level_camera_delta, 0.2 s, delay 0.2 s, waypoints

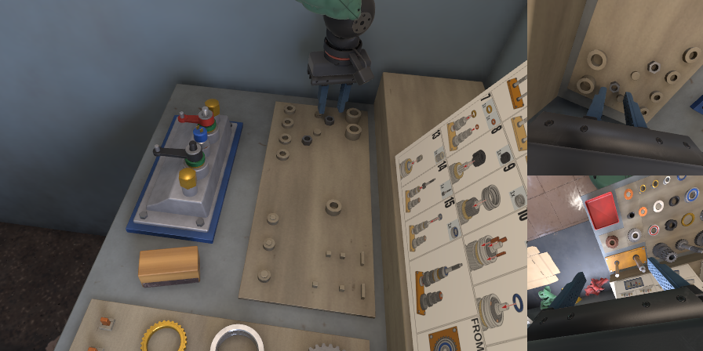R -117 201 -300, 0 100 0, 20 0 98, 110. L 155 554 674, 0 100 0, -99 0 -13, 31. Base. Camera 601, 2 76 65, 100 -2 0

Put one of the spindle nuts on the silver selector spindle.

R500500500 L475501523500503500499 B500500484
